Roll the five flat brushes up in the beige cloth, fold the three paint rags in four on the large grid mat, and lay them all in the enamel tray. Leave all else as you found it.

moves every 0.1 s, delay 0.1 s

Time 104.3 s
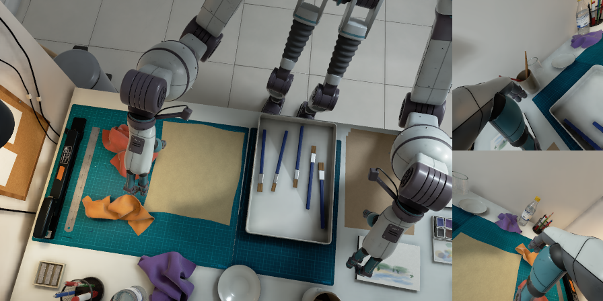C573 R448725306501600500463501407119t521486652i530630654m506630655e479738418 L587729258499600500537500593119t521514652i530370654m506370654e652743354

hold
R500496500e497496502 L500496500
R500487499499500500500e492486504 L500487499499500500500e504488498
R499476499e489474506 L499476498e507477496
R499470499e488467506 L500470499e507470496
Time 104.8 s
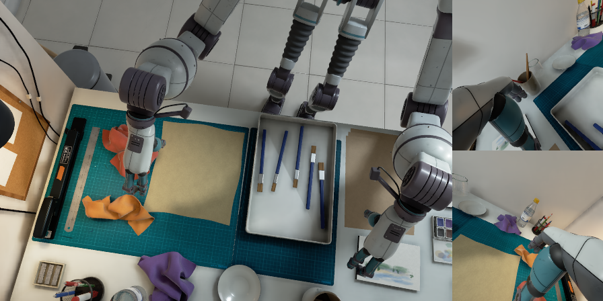C573 R448721306500600500463500407119t521486652i530630654m506630655e477736418 L587725257499600499537501593119t521514652i530370654m506370654e653741354

R499467499499500500500e488465506 L500468499500500501500e506468496
R500472500e492468506 L500472500e505470499
R500477500e496470508 L500477500e505472502
R500481501e497471509 L500482501e505473505
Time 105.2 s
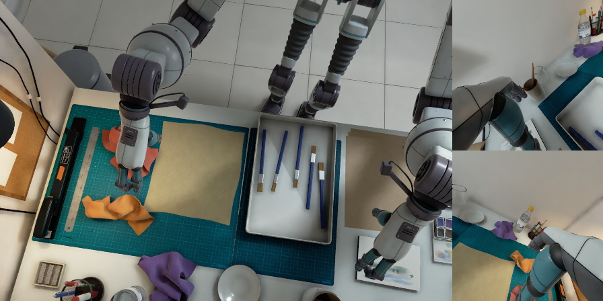C573 R448708306500600499463499407119t521486652i530630654m506630655e472722420 L586712257498600499537502593119t521514652i530370654m506370654e655728352

R500485501e498471511 L501485501e507473507
R501495502501500500500e500474514 L501494502501500499500e508476511
R501505502502500500500e499485512 L501504502e506487509
R501507502 Le503497505
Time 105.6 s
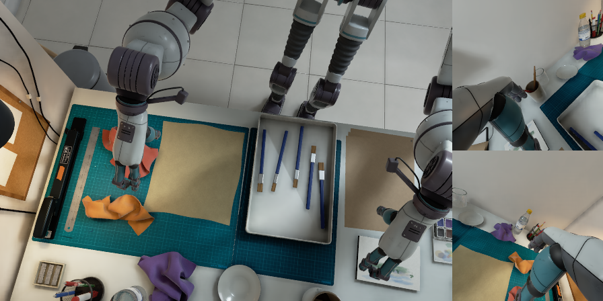C573 R448703306500600500463500407119t521486652i530630654m506630655e471710425 L587708258499600499537501593119t521514652i530370654m506370654e658717355

L500506501
hold
hold
hold
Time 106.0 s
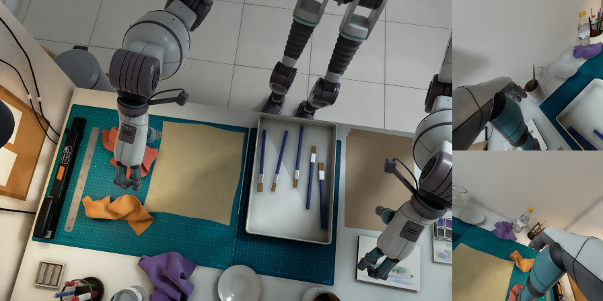C573 R448705306500600500463500407119t521486652i530630654m506630655e471709426 L587709258499600500537501593119t521514652i530370654m506370654e659717356

B499498501
B499494502
B498490504
B497486505
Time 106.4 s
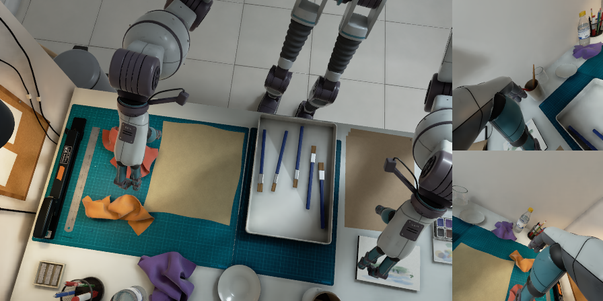C573 R448705307500600501463501407119t521486652i530630654m506630655e471709427 L587709258499600500537501593119t521514652i530370654m506370654e658717357

B496483506
B496479508
B495476509
B494473510
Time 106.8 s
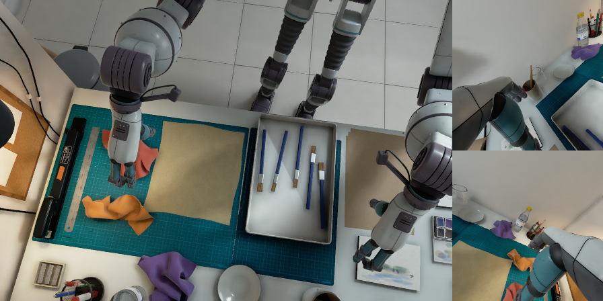C573 R444705308500600500465500406119t521486652i530630654m506630655e465709428 L584709263499600500535501594119t521514652i530370654m506370654e654717362

B493470511
B493468512
B493465513
B493463514
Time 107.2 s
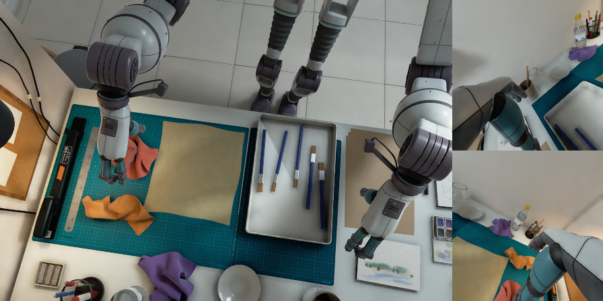C573 R437705311500600500468500405119t521486652i530630654m506630655e455709431 L579709270499600500532501595119t521514652i530370654m506370654e646717371

B492462515
B492461515
B492460515
R500499500 B492459515
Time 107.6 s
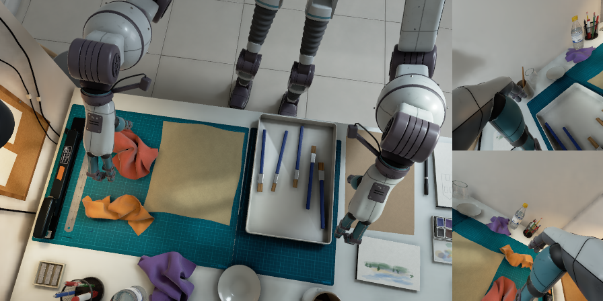C573 R429705313500600501472501404119t521486652i530630654m506630655e442709434 L572709278499600500528501596119t521514652i530370654m506370654e635717381

B491459515
B491459515
B491460515
B492461515
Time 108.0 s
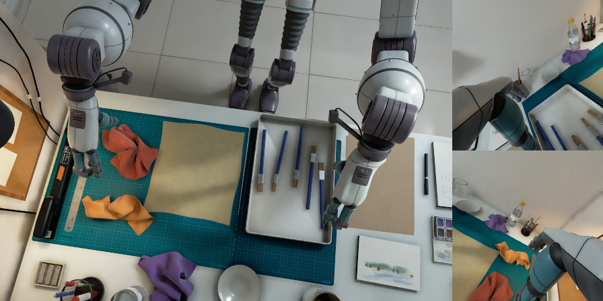C573 R420705315500600500477501403119t521486652i530630654m506630655e428709437 L564709287499600500523501597119t521514652i530370654m506370654e623717393

B492462514
B493464514
B493466513
B493468512
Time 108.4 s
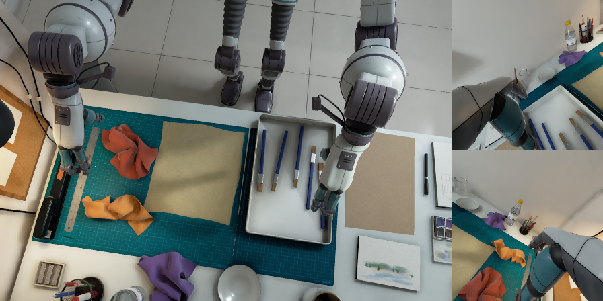C573 R412705317500600500481500402119t521486652i530630654m506630655e415709439 L557709294499600499519501598119t521514652i530370654m506370654e611717403

B493470511
B494473510
B495476509
B496480507
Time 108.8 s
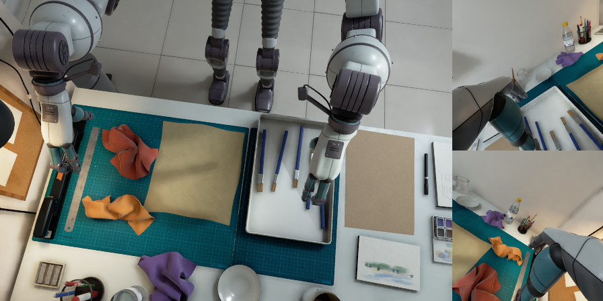C573 R406705318500600500483500401119t521486652i530630654m506630655e404709440 L552709300499600499517501599119t521514652i530370654m506370654e602717411

B497483506
B497487505
B498490504
B499494502
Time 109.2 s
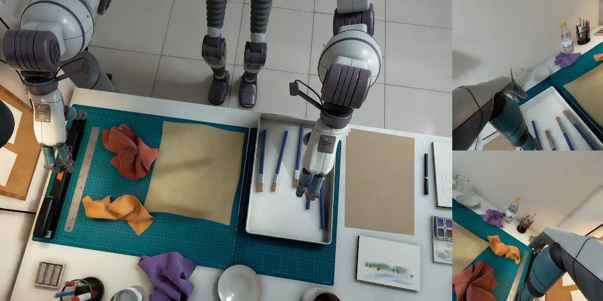C573 R402705319500600500485500401119t521486652i530630654m506630655e398709441 L548709303499600499515501599119t521514652i530370654m506370654e596717415

hold
hold
hold
hold
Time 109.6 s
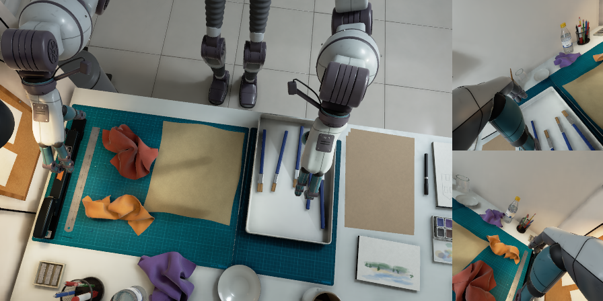C573 R401705319500600500486500401119t521486652i530630654m506630655e396709441 L548709304499600499514501599119t521514652i530370654m506370654e595717416

hold
hold
hold
hold
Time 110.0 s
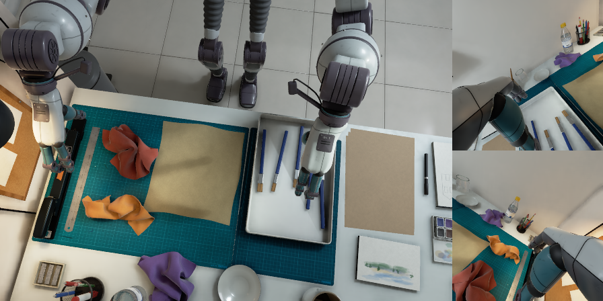C573 R401705319500600500486500401119t521486652i530630654m506630655e396709441 L548709304499600499514501599119t521514652i530370654m506370654e595717416

hold
Li499500500m500503500
Li497500500m500524497
Li494500500m501557479
Li493500499m502567451
Lm502547446
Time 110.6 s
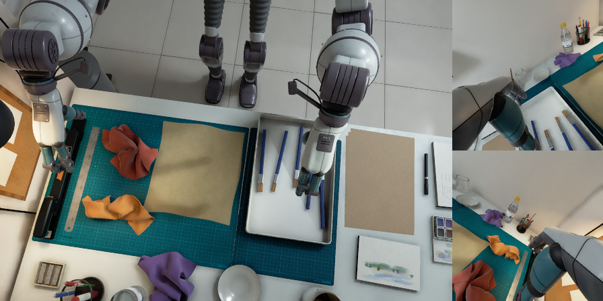C573 R401705319500600500486500401119t521486652i530630654m506630655e396709441 L548709304499600499514501599109t521514652i527370653m506399650e595717416

Lm502519462
hold
Lm500501495
Lt500497501i500499500m500500498
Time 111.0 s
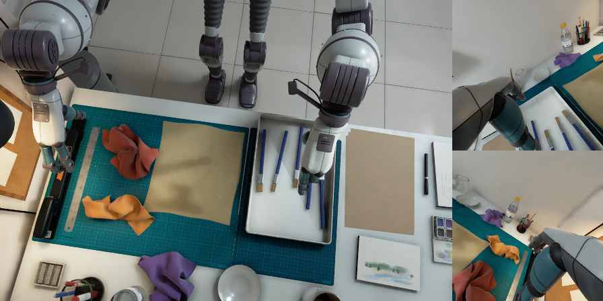C573 R401705319500600500486500401119t521486652i530630654m506630655e396709441 L548709304499600499514501599083t521514652i522374654m508446595e595717416

L501503501500504500500
L501506503500508500500t500499500i499501500
L502509504500511500500t500498500
L503509505500512500500t500497501i500505501
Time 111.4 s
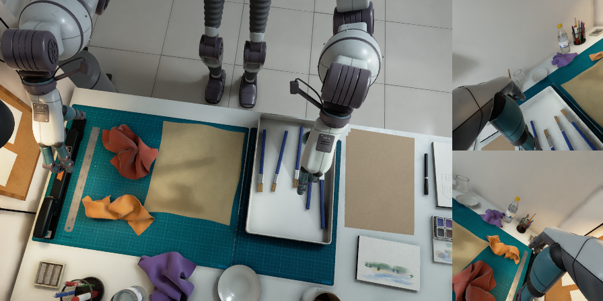C573 R401705319500600500486500401119t521486652i530630654m506630655e396709441 L548710304500600500520501598081t522511653i522374654m508446593e597717416

L503510505500513500500t500491502i500511502m500500498
L502510504500513500500t500496500i500503500m500500499
L502509504500512501500t500496500i500501500
L502509504501512501500t500498499i500499499m500500501
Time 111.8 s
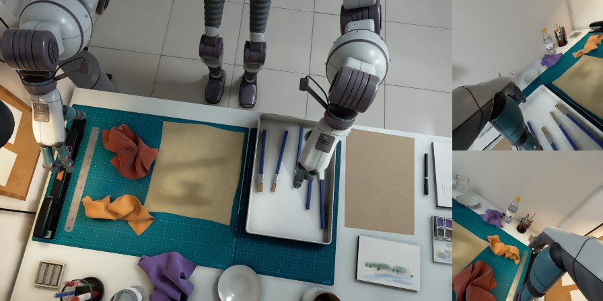C573 R401705319500600500486500401119t521486652i530630654m506630655e396709441 L549714306500600499537501593069t522504654i521383656m508446592e602716419

L502509505501512501500t500496500i500503500
L502509505500513500500t500499500i500501500
L502510505500513500500t500491501i501509501m500500498
L502510504500512500500t500498500i500501500m500500501
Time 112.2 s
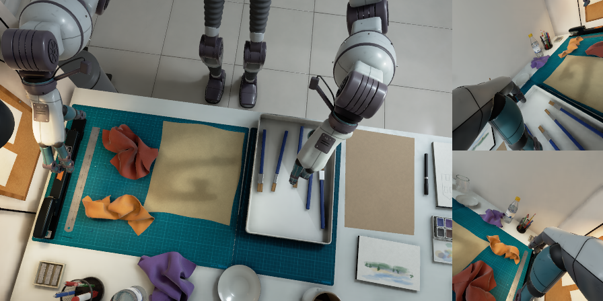C573 R401705319500600500486500401119t521486652i530630654m506630655e396709441 L550718308500600500553500585067t522502653i521383655m508446593e607714421

L502510504500512501500t500497499i500502499m500500501
L502509504500512501500t499499499i499500499m500500501
L503509504501512500500t500496500i500503500
L502509504501512500500t500494500i500505500
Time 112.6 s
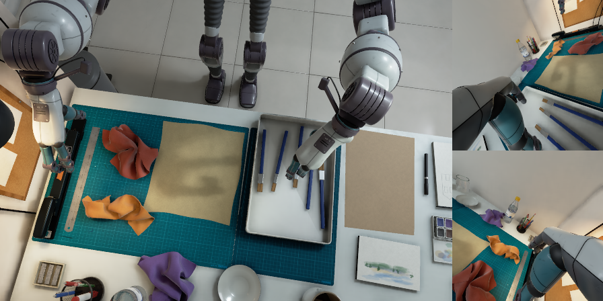C573 R401705319500600500486500401119t521486652i530630654m506630655e396709441 L550722310499600499567501574060t522497653i522387655m508446593e612713422

L502509505500512500500t500494500i500505500
L502510505500512500500i500504500e505498500
L502509505500513500500t500496499i500505499e504497499
L501509504501513501500t500495497i500505498
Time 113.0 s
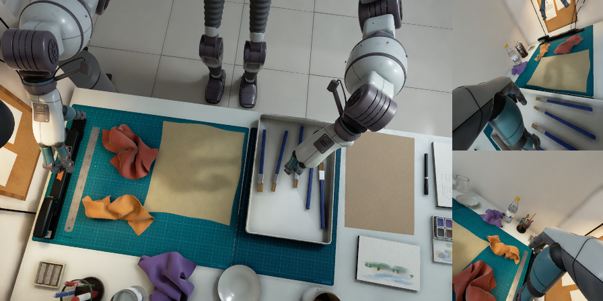C573 R401705319500600500486500401119t521486652i530630654m506630655e396709441 L551725311500600499578500563052t522492653i521392655m508446593e615711422

L502509504501512501500t500495495i500505495
L502511505501512500500t500495493i500505492
L502510505500512500500i501504492
L502508504500512500500t500498495i501504492
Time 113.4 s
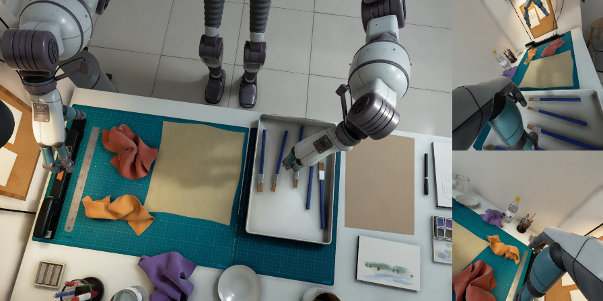C573 R401705319500600500486500401119t521486652i530630654m506630655e396709441 L552729313499600500588501548042t522485649i522399651m508446593e617709421

L502509504501512500500t502495492i502504492
L502509504501512500500t502494490i502504492
L502509504500513500500t501495491i501504494
L502509504500513500500t501496495i501504497
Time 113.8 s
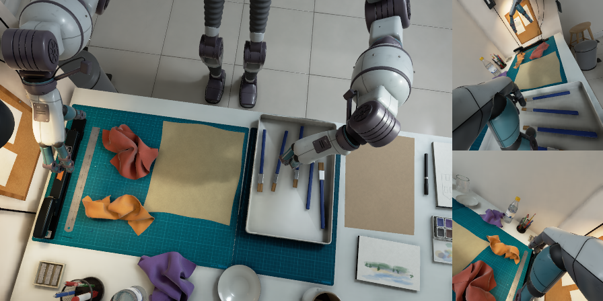C573 R401705319500600500486500401119t521486652i530630654m506630655e396709441 L553734315500600500596500530032t524479639i524406638m508446593e619708420

L502509504500512500500t500497498i500504499
L502510505501512500500t500497499i500504500
L502510505501512500500i501505500
L502509504500512500500t500497500i500505500
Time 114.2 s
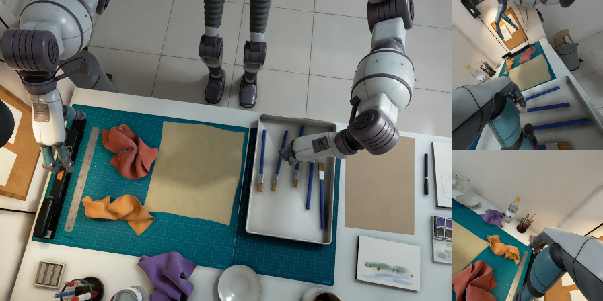C573 R401705319500600500486500401119t521486652i530630654m506630655e396709441 L553738317500600500599500512025t524474634i525411635m508446593e620706418

L502509504500512500500t501495500i501505500
L502509505501512500500i501505500
L502509504501512500500t500493500i501505500
L502509505500512500500t500497500
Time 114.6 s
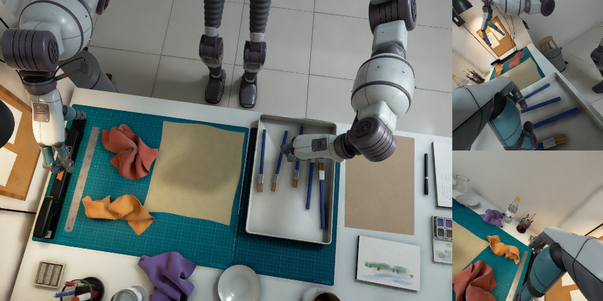C573 R401705319500600500486500401119t521486652i530630654m506630655e396709441 L554741319500600500600500497019t524471634i526417635m508446593e620704415

L501506503500509500500t500497500i500502500
Lt500498500
Lt500497500
L500500500t500500499i500502499
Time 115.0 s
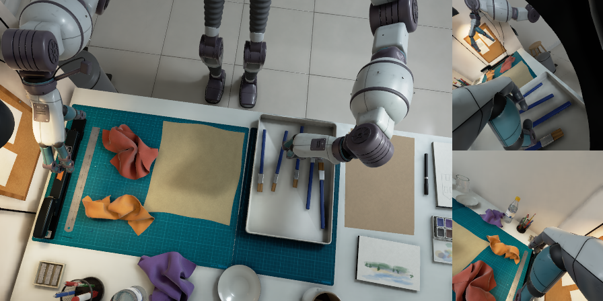C573 R401705319500600500486500401119t521486652i530630654m506630655e396709441 L555744320500600500598500482011t524465634i526421635m508446593e620704413

L500501500t500501500i500501500
L500508500t500501500
L500517500t500497499i500502499m500500499
L499524501t500498500i500499500m500499500e493507504
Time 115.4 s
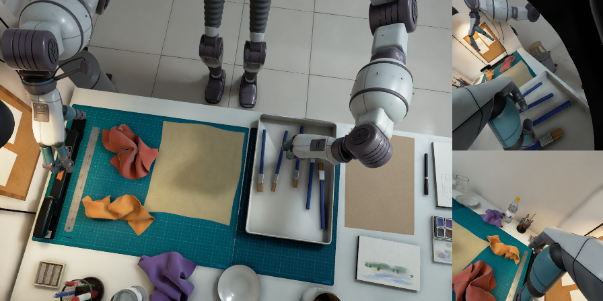C573 R401705319500600500486500401119t521486652i530630654m506630655e396709441 L555746320500600500598500482011t524465633i526422635m508446593e620704414

L500525500t500498500i500499500m500500501e493507504
L500520500m500500501e495505503
L501512500
L500506500
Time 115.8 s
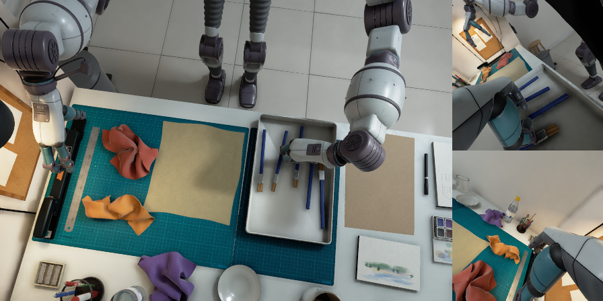C573 R401705319500600500486500401119t521486652i530630654m506630655e396709441 L555755320500600500598500482009t524463633i526421635m508446593e617706415

L500505501
L500506501
L500506500
L500504500
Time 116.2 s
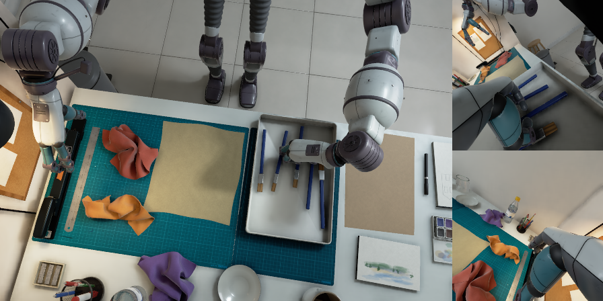C573 R401705319500600500486500401119t521486652i530630654m506630655e396709441 L555757320500600500598500482008t524462633i526421635m508446593e617707416

hold
hold
L500501500
L500502499
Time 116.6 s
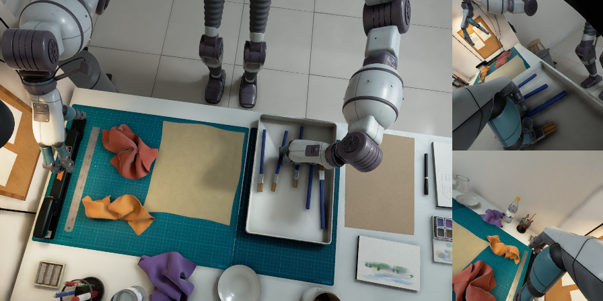C573 R401705319500600500486500401119t521486652i530630654m506630655e396709441 L555758320500600500598500482008t524462633i526421635m508446593e617707416

hold
hold
hold
hold
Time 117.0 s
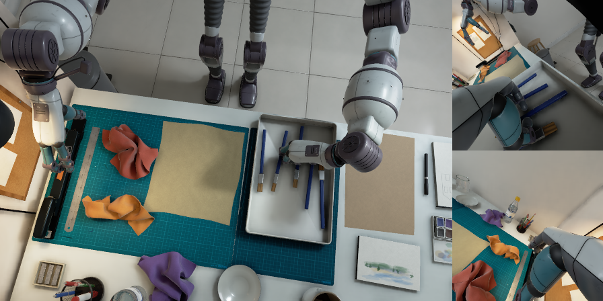C573 R401705319500600500486500401119t521486652i530630654m506630655e396709441 L555758320500600500598500482008t525462633i526421635m508446593e617707415

Lt499500500
Lt499496500i500504500
Lt500495500
Li501505500
Lt500497500i501505500
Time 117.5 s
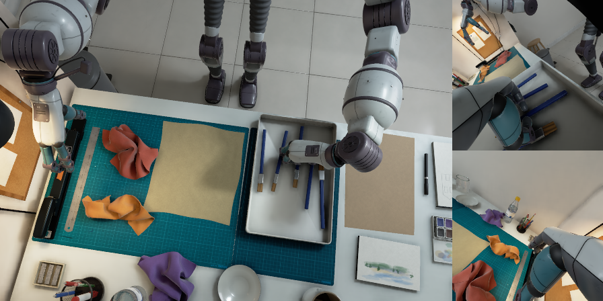C573 R401705319500600500486500401119t521486652i530630654m506630655e396709441 L555758320500600500598500482004t524460633i526424635m508446593e617707415

Lt500497500i501505500
Lt500497500i500505500
Lt500496500i500505500
Lt500499499i500501499m500500499
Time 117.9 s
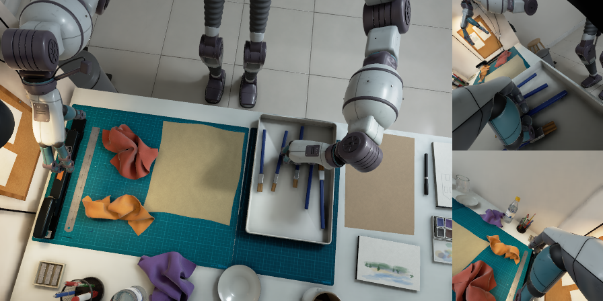C573 R401705319500600500486500401119t521486652i530630654m506630655e396709441 L555758320500600500598500482000t524458634i527429635m508446593e617707415

Lt500498498i500502498m500500496
hold
Lt500496499i501503499m500500496
Lt500496499m500500496
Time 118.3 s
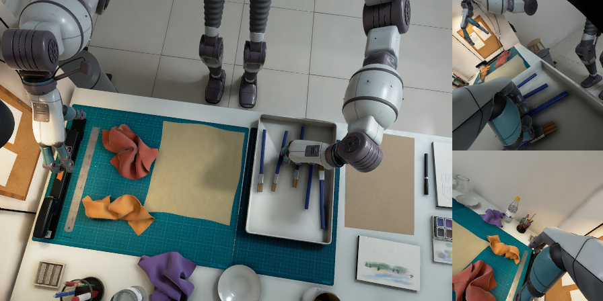C573 R401705319500600500486500401119t521486652i530630654m506630655e396709441 L555758320500600500598500482000t524457633i527430635m509446590e617707415

Lm500500496
Li500503499m500500496
Lm500500496
L500499500
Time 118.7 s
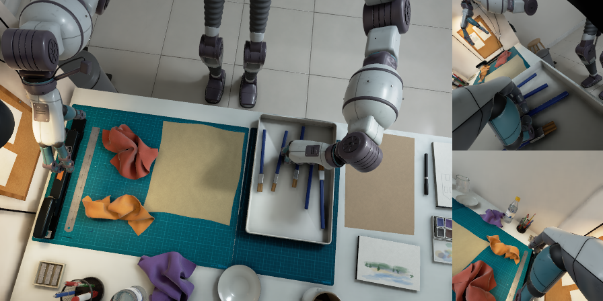C573 R401705319500600500486500401119t521486652i530630654m506630655e396709441 L555758320500600500598500482000t524457633i528430635m509445586e617707415

L500495500m500500497
L500492500m500499498
L500490500t500498500m500500499
L500490500m500500502
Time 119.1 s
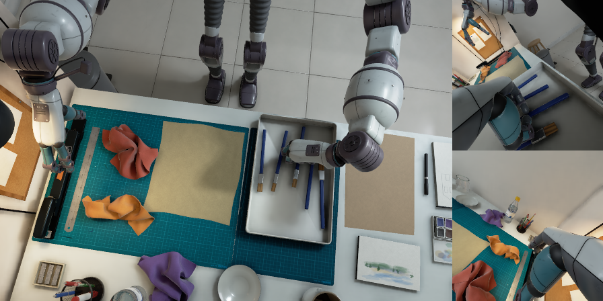C573 R401705319500600500486500401119t521486652i530630654m506630655e396709441 L555756320500600500598500482000t524456633i527430636m509445582e617706415

L500490500t500498499
L499487499m500500503
L498482499
L497479498
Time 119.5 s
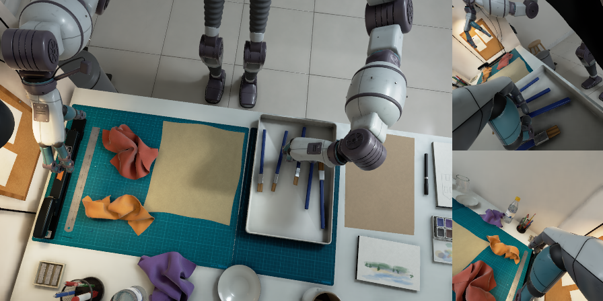C573 R401705319500600500486500401119t521486652i530630654m506630655e396709441 L555752320500600500598500482000t524457634i527431635m509445584e618706415

L497479498
L498485498
L499493499
hold
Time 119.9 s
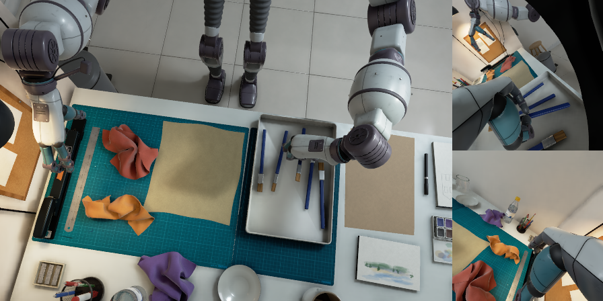C573 R401705319500600500486500401119t521486652i530630654m506630655e396709441 L554744320500600500598500482000t524457633i527431635m509445585e619704413

hold
L501508501
L503517502
L503523503
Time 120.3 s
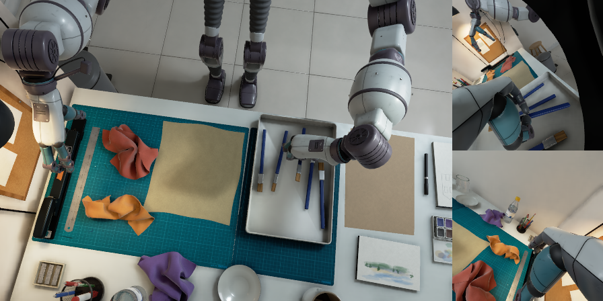C573 R401705319500600500486500401119t521486652i530630654m506630655e396709441 L554744319500600500598500482000t524457633i527431635m509445585e619704413

L503521501
L502517501
L502514500
L501513500
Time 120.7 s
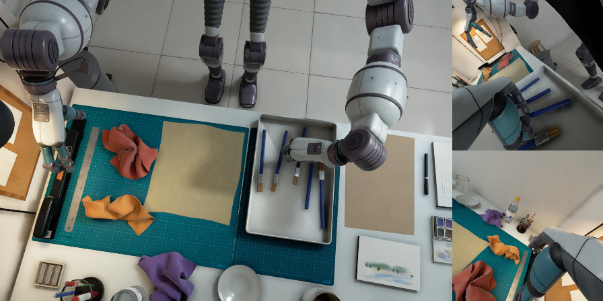C573 R401705319500600500486500401119t521486652i530630654m506630655e396709441 L555752320500600500598500482000t524457633i527431635m509445585e618706415

L500512500
hold
hold
L500501501
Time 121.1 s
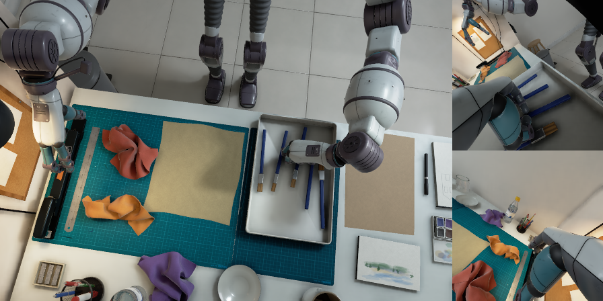C573 R401705319500600500486500401119t521486652i530630654m506630655e396709441 L555757320500600500598500482000t524457633i527431636m509445585e617706415

hold
Lt501498500i500502499
Lt500499500i500501500
Lt500501500i500499500
hold
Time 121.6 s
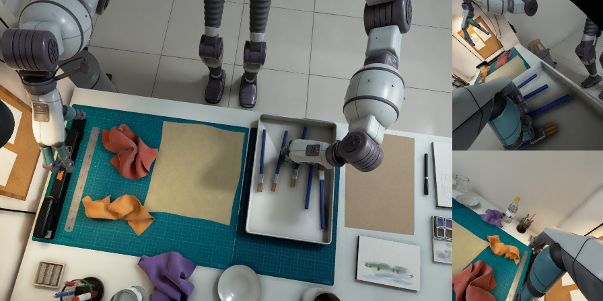C573 R401705319500600500486500401119t521486652i530630654m506630655e396709441 L555757320500600500598500482000t524457633i527431636m509445585e617706415

Lt500502500i500499500
Lt500502500i500498500
Lt500504500i499496500
Li499494500m500500503
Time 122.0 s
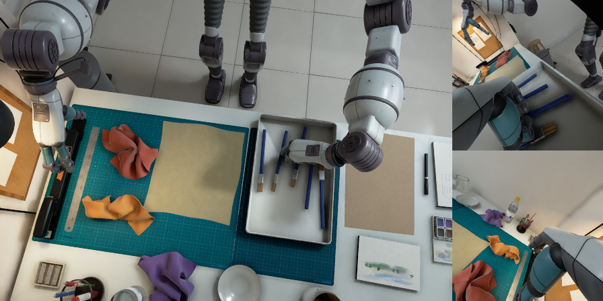C573 R401705319500600500486500401119t521486652i530630654m506630655e396709441 L555758320500600500598500482001t524459633i527429636m509445585e617706415

Lt500502500m500500505
Lt501500500m500500506
Lm500500505
hold
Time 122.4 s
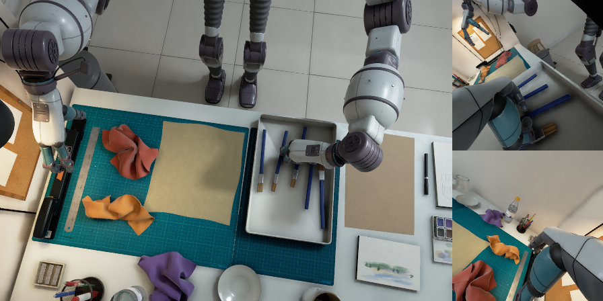C573 R401705319500600500486500401119t521486652i530630654m506630655e396709441 L555758320500600500598500482006t524461633i526423636m509445590e617706415

hold
L500490501t500501500i500499499m500500501
L500479502
L501473502t500504500i500496500
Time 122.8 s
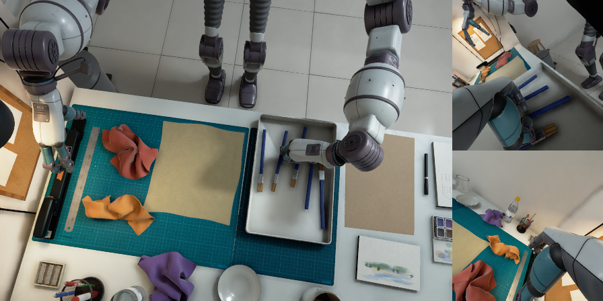C573 R401705319500600500486500401119t521486652i530630654m506630655e396709441 L555755321500600500598500482006t524461633i526423635m509446593e618706415

L501474503t500501500i500498500e504497499
L500475503t500504500i499496500e503498499
L500477503t500504500i499496500
L500485502
